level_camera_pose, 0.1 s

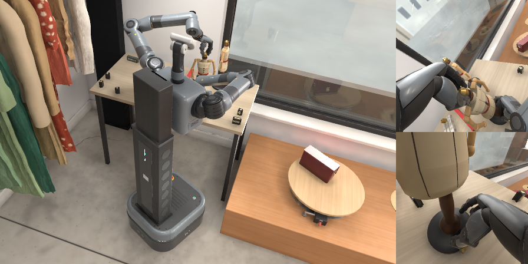R 144 1397 1830, -25 83 49, 93 7 37, 41, tips 18 6 123, 27 84 125, 6 44 74, -13 41 66. L 132 1074 1855, 2 100 2, -76 3 -66, 19, tips 17 -26 124, 25 -61 125, 6 -62 124, -14 -43 56. Base. Camera 1428, 5 68 73, 100 -8 0
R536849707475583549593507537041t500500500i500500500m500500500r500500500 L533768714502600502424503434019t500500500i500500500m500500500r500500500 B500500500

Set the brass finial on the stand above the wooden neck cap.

R536851707475584548593507536042t499500500i500501500m500500499r500500499 L533769714503600501411503455004t501488497i500507498m500506498
